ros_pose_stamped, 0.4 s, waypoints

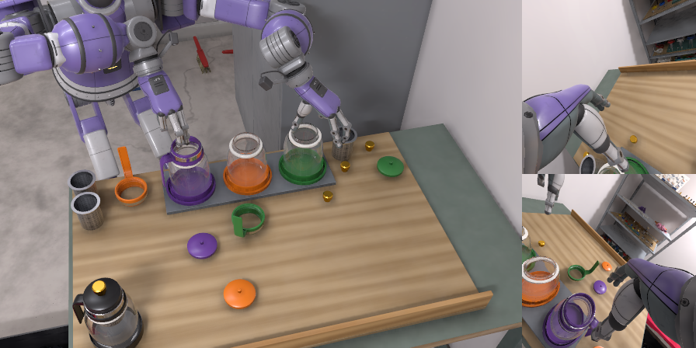R 440 21 252, 0 -1 -100, 100 0 0, 88, tips 14 -5 124, 24 98 126, 6 98 125, -10 40 66. L 619 301 248, 0 0 -100, -82 -58 0, 96, tips 15 10 124, 24 -102 126, 6 -104 125, -10 -40 66. Base. Camera 1355 -267 1125, -58 33 -74, 50 87 0
right_pose: {position: {x: 0.4396, y: 0.0205, z: 0.2517}, orientation: {x: 0.708, y: 0.707, z: -0.001, w: 0.002}}
right_gripper: {position: 0.0883}
right_thumb: {thumb_x: 0.0145, thumb_y: -0.0050, thumb_z: 0.1240}
right_index: {index_x: 0.0239, index_y: 0.0982, index_z: 0.1256}
right_middle: {middle_x: 0.0062, middle_y: 0.0984, middle_z: 0.1254}
right_ring: {ring_x: -0.0103, ring_y: 0.0403, ring_z: 0.0657}
left_pose: {position: {x: 0.6190, y: 0.3008, z: 0.2477}, orientation: {x: -0.888, y: 0.460, z: 0.001, w: 0.001}}
left_gripper: {position: 0.0960}
left_thumb: {thumb_x: 0.0152, thumb_y: 0.0099, thumb_z: 0.1238}
left_index: {index_x: 0.0238, index_y: -0.1021, index_z: 0.1255}
left_middle: {middle_x: 0.0060, middle_y: -0.1037, middle_z: 0.1255}
left_ring: {ring_x: -0.0099, ring_y: -0.0399, ring_z: 0.0656}
base: {forward: 0.0000, left: 0.0000, turn_left: 0.000}

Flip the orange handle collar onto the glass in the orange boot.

right_pose: {position: {x: 0.4398, y: 0.0206, z: 0.2516}, orientation: {x: 0.708, y: 0.707, z: -0.001, w: 0.002}}
right_gripper: {position: 0.0885}
right_thumb: {thumb_x: 0.0144, thumb_y: -0.0049, thumb_z: 0.1240}
right_index: {index_x: 0.0238, index_y: 0.0981, index_z: 0.1256}
right_middle: {middle_x: 0.0062, middle_y: 0.0986, middle_z: 0.1254}
right_ring: {ring_x: -0.0100, ring_y: 0.0406, ring_z: 0.0656}
left_pose: {position: {x: 0.6193, y: 0.3008, z: 0.2475}, orientation: {x: -0.888, y: 0.460, z: 0.002, w: 0.001}}
left_thumb: {thumb_x: 0.0153, thumb_y: 0.0101, thumb_z: 0.1243}
left_index: {index_x: 0.0239, index_y: -0.1037, index_z: 0.1254}
left_middle: {middle_x: 0.0059, middle_y: -0.1038, middle_z: 0.1255}
left_ring: {ring_x: -0.0101, ring_y: -0.0400, ring_z: 0.0654}
base: {forward: -0.0039, left: -0.0549, turn_left: 0.126}
